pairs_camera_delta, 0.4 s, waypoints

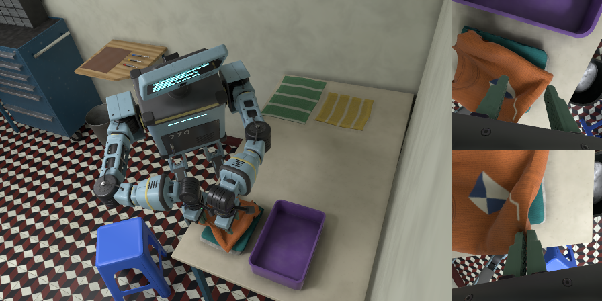R -90 270 1465, 17 63 76, -40 75 -53, 4. L 27 269 1369, 20 56 80, -37 80 -47, 50. Base. Camera 2118, -13 -70 -70

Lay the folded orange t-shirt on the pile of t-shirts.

R: position x=-1 y=+35 z=+15 rotation rx=-0.3 ry=+0.0 rz=+0.0 grip=-2 | L: position x=+1 y=+30 z=+18 rotation rx=-2.8 ry=-0.9 rz=+1.4 grip=+3 | base forward=+0 left=+0 turn_left=+0.0
